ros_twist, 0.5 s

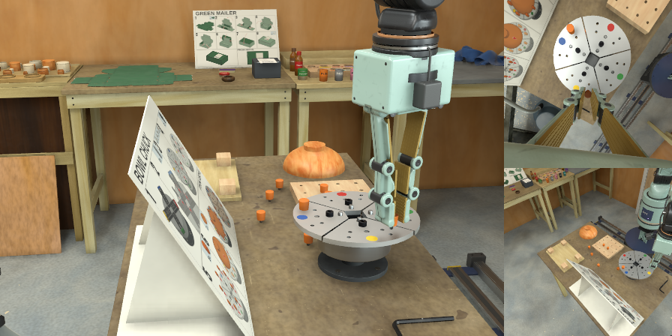R 810 443 141, -1 -1 -100, -93 -38 1, 16. Base. Camera 1117 1251 507, -10 -94 -34, -99 11 -1

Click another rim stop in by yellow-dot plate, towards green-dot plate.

twist: {linear: {x: -0.001, y: -0.001, z: -0.009}, angular: {x: -0.01, y: -0.01, z: 0.00}}
gripper: {position: 0.000}
cmd_vel: {linear: {x: 0.000, y: 0.000}, angular: {z: 0.000}}
